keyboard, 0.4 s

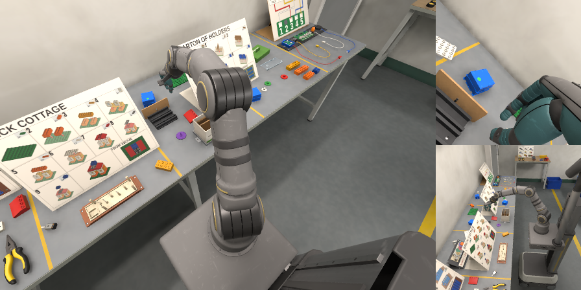R -202 501 635, -5 100 4, -63 -6 78, 6, tips 12 26 104, 13 52 105, 5 36 62. Base. Head -40 55. Camera 1467, 0 82 58, 100 0 0

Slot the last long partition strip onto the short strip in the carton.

> a58 f43 w21 k2 q1 l2
